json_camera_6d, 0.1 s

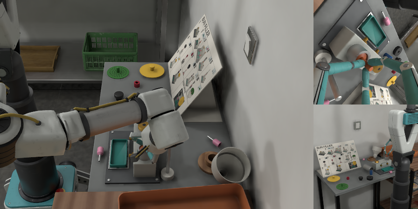R -34 123 1100, -22 21 95, -20 -97 17, 8, tips 0 -8 198, 10 6 199, -10 5 200. Camera 897, 3 -77 -64
{"arm": {"position": [-0.034, 0.123, 1.100], "rotation": [-0.956, 0.153, -0.249, -0.198, -0.966, 0.167], "gripper": 0.008, "thumb": [0.000, -0.008, 0.198], "index": [0.010, 0.006, 0.199], "middle": [-0.010, 0.005, 0.200]}}

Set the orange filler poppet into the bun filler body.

{"arm": {"position": [-0.034, 0.126, 1.103], "rotation": [-0.957, 0.157, -0.244, -0.236, -0.912, 0.337], "gripper": 0.000, "thumb": [0.000, -0.004, 0.197], "index": [0.001, 0.001, 0.196], "middle": [-0.001, 0.000, 0.197]}}
